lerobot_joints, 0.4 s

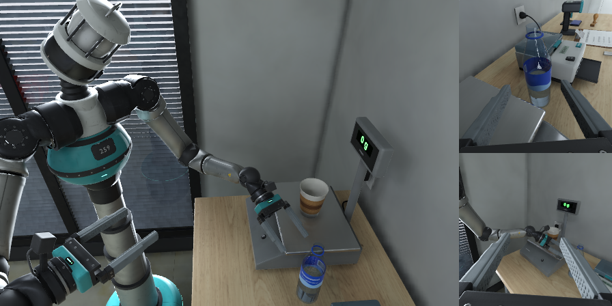R joints 36 38 -7 91 -53 88 -54, 406 -119 428, -5 100 -7, 100 4 -5, 80. L joints 9 22 2 92 -137 38 -22, 561 256 158, 89 -21 -41, -23 -97 0, 80. Torso joints 442. Camera 812 -308 891, -54 61 -58, 75 66 0
{"right_j1.pos": 36.4, "right_j2.pos": 38.4, "right_j3.pos": -6.8, "right_j4.pos": 91.2, "right_j5.pos": -53.4, "right_j6.pos": 88.3, "right_j7.pos": -53.9, "right_grip.pos": 100, "left_j1.pos": 9.1, "left_j2.pos": 22.3, "left_j3.pos": 1.5, "left_j4.pos": 92.2, "left_j5.pos": -137.0, "left_j6.pos": 38.4, "left_j7.pos": -22.2, "left_grip.pos": 100, "t1.pos": 442.0}

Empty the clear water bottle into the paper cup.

{"right_j1.pos": 36.4, "right_j2.pos": 38.4, "right_j3.pos": -6.8, "right_j4.pos": 91.2, "right_j5.pos": -53.4, "right_j6.pos": 88.3, "right_j7.pos": -54.0, "right_grip.pos": 100, "left_j1.pos": 17.6, "left_j2.pos": 20.1, "left_j3.pos": -3.0, "left_j4.pos": 79.5, "left_j5.pos": -135.4, "left_j6.pos": 34.1, "left_j7.pos": -26.5, "left_grip.pos": 100, "t1.pos": 442.0}
